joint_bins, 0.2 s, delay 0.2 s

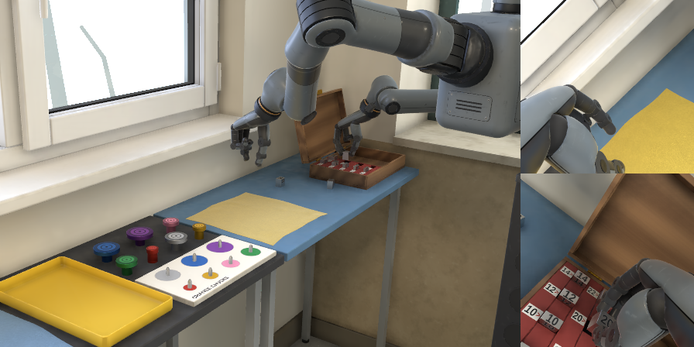R joints 20 51 -41 110 30 -61 45, 566 -194 75, -5 4 -100, 99 15 -5, 14, tips 17 31 123, 25 62 124, 6 61 124, -13 42 57. L joints 87 96 -121 129 27 -37 88, 520 291 159, 1 0 -100, -100 0 -1, 19, tips 16 -22 124, 26 -71 125, 6 -44 75, -13 -40 67. Torso joints 658. Base. Camera -543 1459 618, 63 -71 -30, -74 -67 3

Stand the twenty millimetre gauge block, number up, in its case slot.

128 127 127 126 127 129 128 1 128 128 128 128 128 128 128 128 128 128 128 128 128 128 128 128 128 128 128 48 128 128 128 128 128 128 128 128 128 128 128 128 128 128 128 128
